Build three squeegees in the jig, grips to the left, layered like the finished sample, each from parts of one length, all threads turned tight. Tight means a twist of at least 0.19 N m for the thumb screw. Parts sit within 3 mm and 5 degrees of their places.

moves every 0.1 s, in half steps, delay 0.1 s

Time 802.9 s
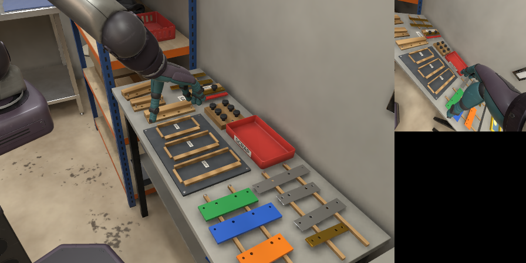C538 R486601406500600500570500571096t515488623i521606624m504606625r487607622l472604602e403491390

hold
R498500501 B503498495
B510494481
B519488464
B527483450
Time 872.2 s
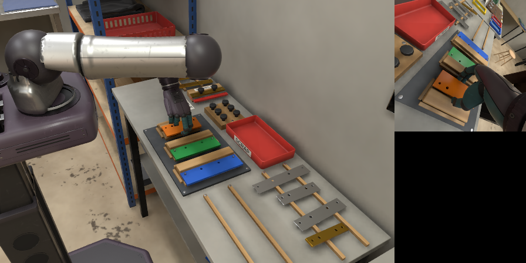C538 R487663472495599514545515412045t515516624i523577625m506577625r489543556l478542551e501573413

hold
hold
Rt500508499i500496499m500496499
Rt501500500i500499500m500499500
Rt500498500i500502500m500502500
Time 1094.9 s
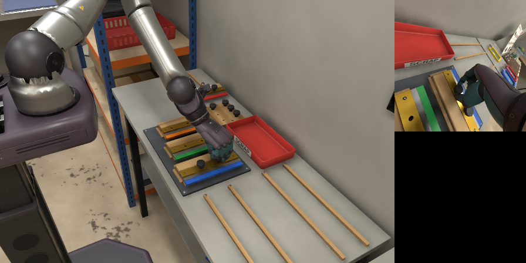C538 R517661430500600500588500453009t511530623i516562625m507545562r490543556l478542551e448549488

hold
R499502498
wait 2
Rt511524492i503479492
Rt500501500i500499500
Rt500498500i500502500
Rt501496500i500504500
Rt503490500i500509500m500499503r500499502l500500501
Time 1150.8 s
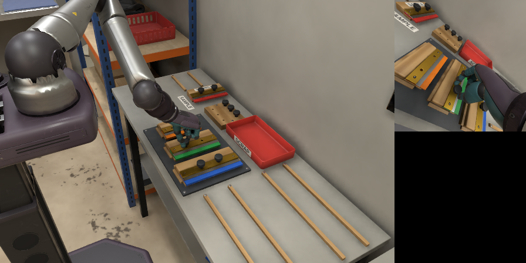C538 R491660449500600500589500545005t504533625i526560625m506545569r490541562l478541556e430563496

Rt513510497i494491496
Rt512512496i494490496
Rt511513496
Rt510514496
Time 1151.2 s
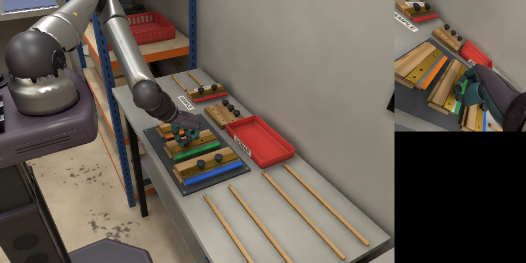C538 R491660448500600500589500545010t511529625i517563625m506545569r490541562l478541556e430563496

Rt505499500i499503501
Rt504496500i499505501
Rt502496500i500505500
Rt494498500i505503500
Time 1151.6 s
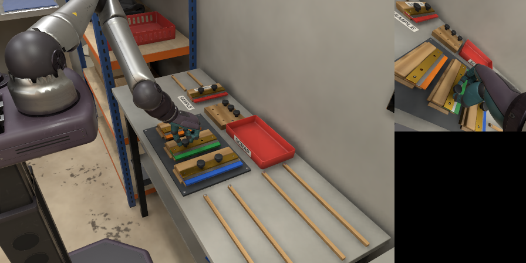C538 R491660448500600500589500545014t516526625i515566626m506545569r490541562l478541556e430563496

Rt487502500i512498500
Rt484506500i515494500
Rt488508499i511492499
Rt497510500i503491499
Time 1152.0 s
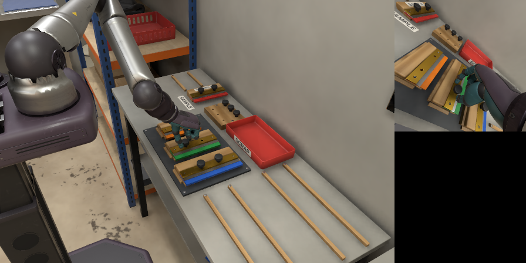C538 R491660449500600500589500545012t502528625i529564626m506545569r490541562l478541556e430563496

Rt506512499i496489498
Rt510513499i493487497
Rt511507499i494491497
Rt511506499i495492497
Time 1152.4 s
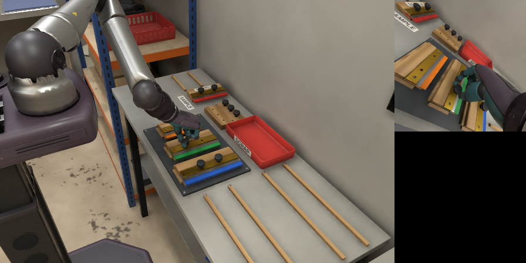C538 R491660449500600500589500545000t501536624i528557625m506545569r490541562l478541556e430563496

Rt512506499i495492497
Rt512507498i494492496
Rt512508498i493492496
Rt513510497i493491496
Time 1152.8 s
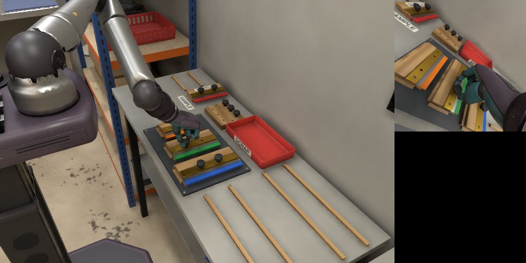C538 R491660449500600500589500545005t504532624i525560626m506545569r490541562l478541556e430563496

Rt514511497i494490496
Rt514512496i496490496
hold
Rt508512497i500490497
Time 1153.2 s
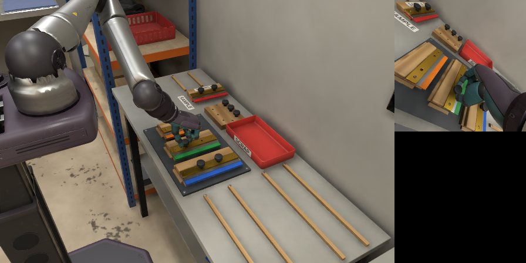C538 R491660448500600500589500545010t509529624i517562625m506545569r490541562l478541556e430563496

Rt506505499i499497499
Rt506497500i498505500
Rt507496500i498506500
Rt505497500
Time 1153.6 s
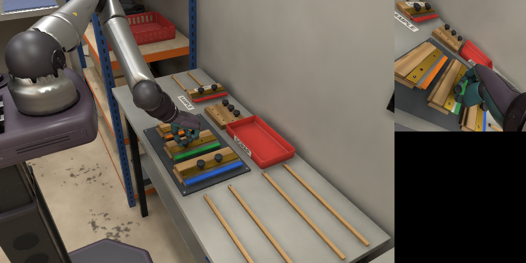C538 R491660448500600500589500545013t513526624i515565625m506545569r490541562l478541556e430563496

Rt501498500
Rt499499500i500501500
hold
Rm500500501
Rt499500500m500500502r500500502l500500501
Rl500500502
R501500497500504500500m500500502
R499502496500518500500m500500502r500500502
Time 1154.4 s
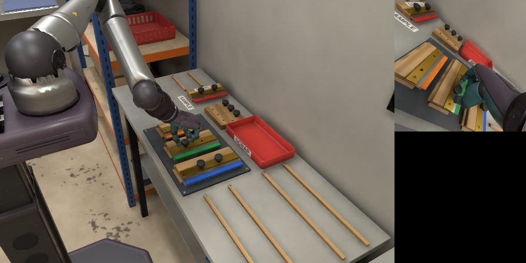C538 R491660449500600500589500545018t515524624i515569625m506545570r490541564l478541557e430563496

R498502497500530500500m500500502l500499501
R498502497500528500500m500500502r500499501l501498502
hold
Rm500499501
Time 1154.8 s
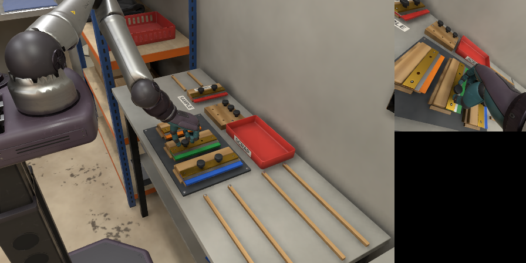C538 R491661448500600500594500533018t515524624i515569625m506544573r490541566l478540559e427560496

Rm500499501
hold
Rt500505500i500495500
hold
Rt500505500i500495500
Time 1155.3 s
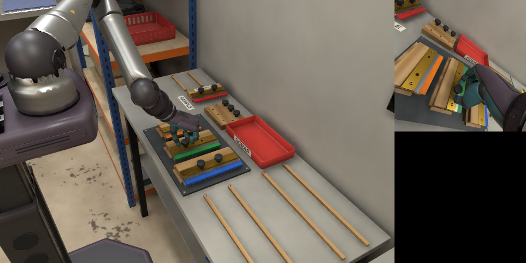C538 R491661448500600500595500531016t515525624i515568625m506543574r490540566l479539560e427560496

Rt500499500i500495500
Rt501508498i501493498
R499500498500510500500t502525491i504477491m500500498r500500498l500501498
R498500497500520500500t505541482i508464481m500500497r500500497l501500497
R499500498502526499500t506544478i509461477m500500497
